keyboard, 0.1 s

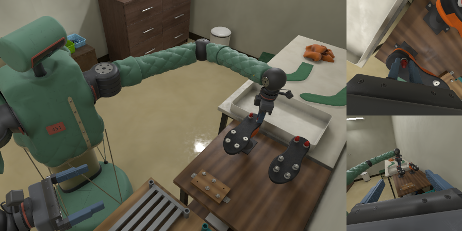R -192 521 295, 85 7 52, 52 -9 -85, 110. L 389 755 765, 0 100 0, -24 0 -97, 24. Camera 928, 0 70 72, 100 -1 0

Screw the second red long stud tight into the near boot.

L> r1 q11
